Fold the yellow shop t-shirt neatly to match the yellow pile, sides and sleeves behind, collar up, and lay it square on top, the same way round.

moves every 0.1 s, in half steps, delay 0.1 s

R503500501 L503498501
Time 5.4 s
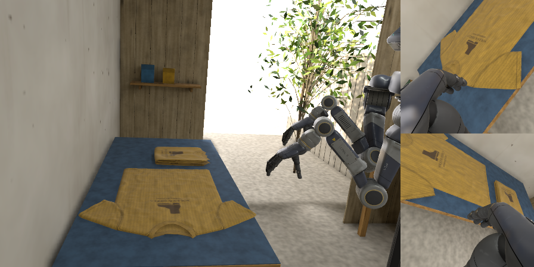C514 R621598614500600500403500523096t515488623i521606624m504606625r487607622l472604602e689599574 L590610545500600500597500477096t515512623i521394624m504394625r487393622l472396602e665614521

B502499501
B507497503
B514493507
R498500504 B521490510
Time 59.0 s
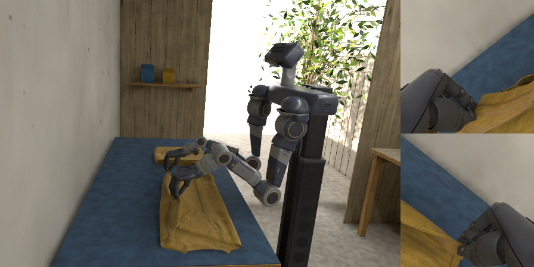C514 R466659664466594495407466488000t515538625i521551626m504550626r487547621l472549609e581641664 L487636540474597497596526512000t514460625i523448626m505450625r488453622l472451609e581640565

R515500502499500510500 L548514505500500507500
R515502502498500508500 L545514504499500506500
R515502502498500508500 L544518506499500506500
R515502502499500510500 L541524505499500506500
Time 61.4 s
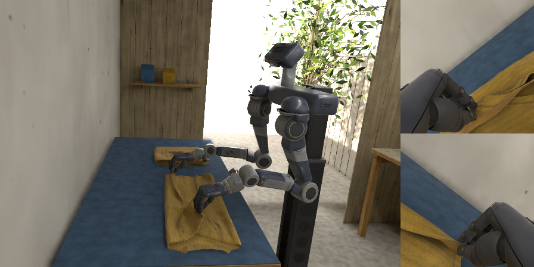C514 R473661665450586493415449489000t515538625i521551626m504550626r487547621l472549609e598640678 L509652543462592496592538511000t514460625i523448626m505450625r488453622l472451609e623637572

R504502500500502507500 L521522503499500510500
R504504500499502510500 L525526503499498513500
R507504500497500511500 L525526503499500513500
R507504500497498511500 L525526503497500511500
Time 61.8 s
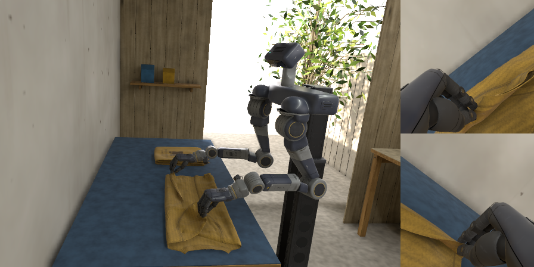C514 R474662665445583494417444490000t515538625i521551626m504550626r487547621l472549609e600639680 L514656543455589494588546511000t514460625i523448626m505450625r488453622l472451609e632632573

R507506500499500510500 L521522503499500510500
R506504501499500510500 L518520503500500507500
R506502501498500508500 L514516500499500506500
R503502501499500506500 L510510501
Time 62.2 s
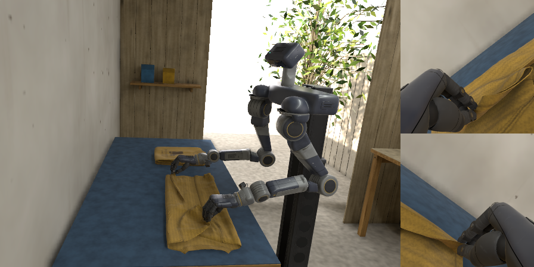C514 R474663665438578492422438490000t515538625i521551626m504550626r487547621l472549609e603638684 L518661544448585494585552511000t514459625i523448626m505450625r488453622l472451609e641627568

hold
hold
hold
L502500499
Rt505537481r500501501 Lt505464481i496521490m500509495l500500501
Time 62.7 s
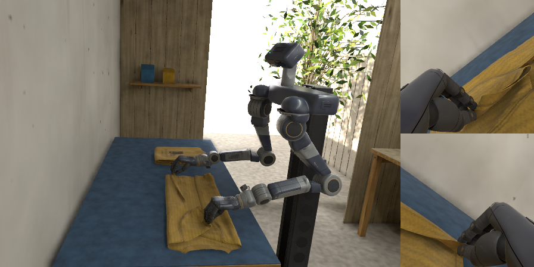C514 R475663665437577492424436491000t515538625i521551626m504550626r487547621l472549609e603638684 L519663544447585493584553511000t514459625i523448626m505450625r488453622l472451609e643626566

R504498500501500497500t503524489i499491496m500499497r500508501l498506502 L504498500t503478489i497508496m499500497r499493501l498493502
R506498501502500492500t501499498i500508500m500515501r499516501l498517502 L506496501501500497500t501503498i499492499m499486500r499481501l499483501
R506498501502500492500t500483499i500520499m500520500r500525501l500523500 L506496501501500494500t501520500i499482500m499481501r499477501l500477500
R504498500502500492500t500478500i500520499m501515499r501516500l502519499 L504496500501500494500t501524501i500481499m500484501r501485499
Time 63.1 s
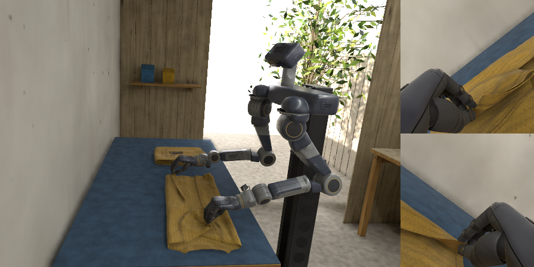C514 R475663665439579492422438490000t515540624i521555626m504555625r487555622l470557611e603638684 L520663544448585493585552511000t514458623i521445626m504445624r487445622l470443610e643626567

R504496500501500490500i500515499m500511499r501508499l502510499 L506496501500500496500m500489500r501491499l501492499
R504496500501500490500t500493500i500505500r501504499l501504499 L506496501500500496500t500506500i500495499r501495499l502496499
R506498501502500492500t500499500 L506496501501500494500i500499500
R506498501500500493500r500502500 L506496501l501498500
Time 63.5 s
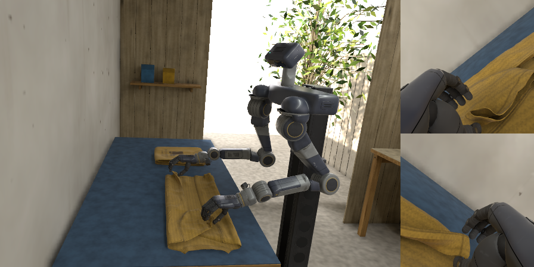C514 R476663665445583493418444490039t515519624i521574625m504573625r488572622l472575609e603638682 L520662544452587493587549511038t515480624i521427625m504427625r488428622l472426609e642626570

R504498500500500493500 L506496501501500497500l500499500
R504498500502500492500 L504498500501500494500
R503498501502500492500 L504498500501500494500
R503498501502500492500 L506496501501500497500
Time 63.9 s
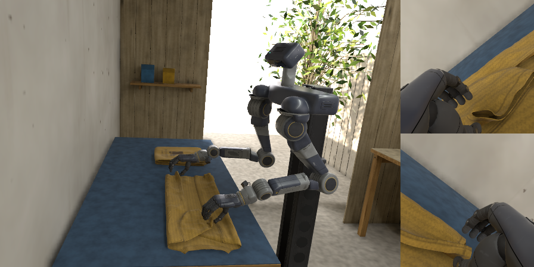C514 R477663665450586494414450489039t515520624i521574625m504574625r488574622l472576609e602639681 L521662544455589494588545511038t515480624i521427625m504426625r488426621l473424609e641627572

hold
R503498501
hold
hold
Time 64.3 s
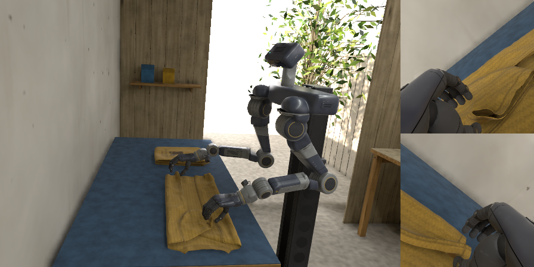C514 R478663665453588495413453489039t515520624i521574625m504574625r488574622l472576609e601639680 L522661544456590494589544511038t515480624i521427625m504426625r488426621l473424609e641627573

R503500501501500497500 L502500499501500497500
R503500501500500493500 L503500501500500493500
R503500501499500491500 L504498502503500489500
R506500501500500488500 L506500501503500486500
R510500501502500485500 L507500500501500483500
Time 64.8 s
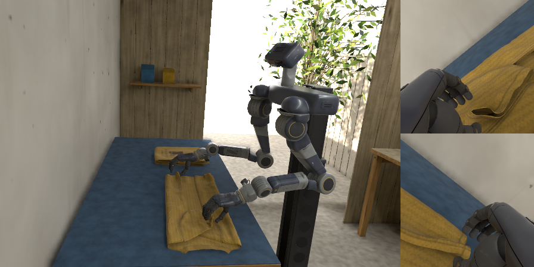C514 R478663665457590494411457489039t515520624i521574625m504574625r488574622l472576609e600640679 L523661545461592495591539512038t515480624i521427625m504426625r488426621l473424609e639628574

R510500501503500482500 L510500501502500480500
R511502503503500479500 L510502501503500479500
R513502501502500477500 L512502500502500477500
R514502500502500480500 L514502500502500477500
